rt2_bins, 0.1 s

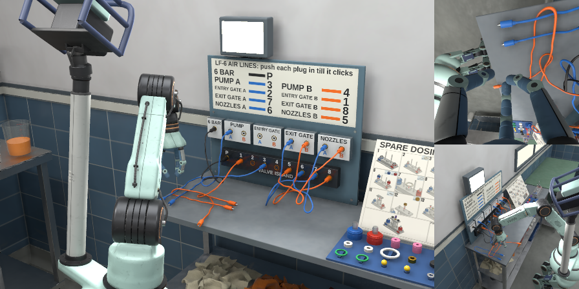R 378 333 990, -9 -20 -97, 90 -44 1, 16, tips 0 -32 147, 7 3 146, -8 4 147. Base. Camera -728 -995 1677, 67 67 -32, 70 -71 -3

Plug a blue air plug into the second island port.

0 126 135 120 123 131 100 228 128 128 128 128 128 128 128 128 128 128 128 128
